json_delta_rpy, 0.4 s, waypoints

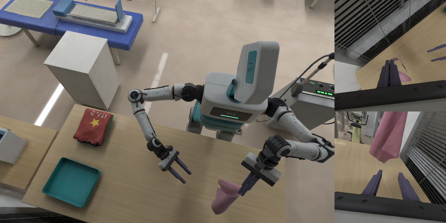R 480 -167 986, 45 81 -37, 89 -40 20, 51. L 533 49 1243, 56 -18 -81, -52 -84 -17, 2. Base. Camera 664 -266 2100, -45 -7 -89, -20 98 2

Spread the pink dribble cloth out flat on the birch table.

{"right": {"position": {"x": 2.8, "y": 7.5, "z": -7.7}, "rotation": {"roll": 5.9, "pitch": 0.5, "yaw": -2.2}}, "left": {"position": {"x": 0.8, "y": -17.0, "z": 1.5}, "rotation": {"roll": 0.1, "pitch": -0.2, "yaw": 11.9}, "grip": 0.00}}
